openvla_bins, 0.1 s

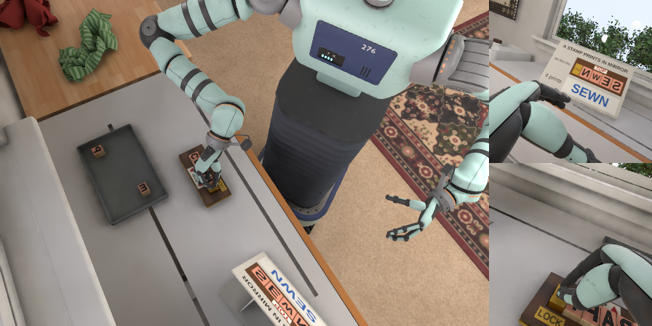R -87 60 898, 17 76 63, -86 42 -28, 0, tips 13 34 103, 14 44 104, 5 37 62. L 365 131 830, -94 1 35, 18 -85 50, 81, tips 13 10 103, 18 -89 104, 3 -89 105. Base. Camera 1673, 4 -43 -90

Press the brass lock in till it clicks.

128 128 129 128 128 128 0 128 127 129 128 129 129 128 128 130 128 128 128 128 128 128 255 128 128 128 128 128 128 128 128 128 128 128 128
